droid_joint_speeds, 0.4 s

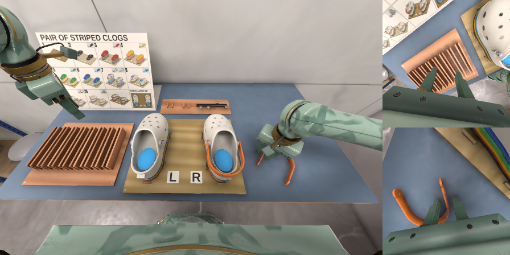R joints 77 67 -83 133 105 -103 -43, 373 -271 11, -1 -1 -100, 64 77 -1, 30. L joints 98 71 -72 115 142 -130 46, 444 350 171, 0 0 -100, -71 -70 0, 44. Torso joints 243. Base. Head 0 55. Camera 180 0 457, 57 0 -82, 0 -100 0

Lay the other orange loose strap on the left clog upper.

[-0.01, 0.00, 0.00, 0.01, -0.03, 0.01, 0.00, 1.00, 0.00, 0.00, 0.00, 0.00, 0.00, 0.00, 0.00, 0.60, 0.000, 0.000, 0.000, 0.000, 0.00, 0.00]
